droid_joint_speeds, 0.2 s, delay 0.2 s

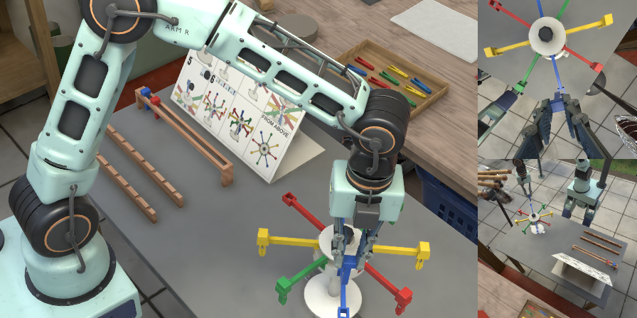R joints 2 21 -46 101 17 66 -103, 384 -285 315, -1 1 -100, 76 -65 -1, 20. Torso joints 393. Base. Camera -121 -688 1152, 41 57 -71, 82 -58 0

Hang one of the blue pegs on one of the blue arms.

[0.03, 0.03, 0.01, 0.03, 0.03, -0.05, -0.04, 1.00, -0.001, 0.000, 0.000, 0.00]
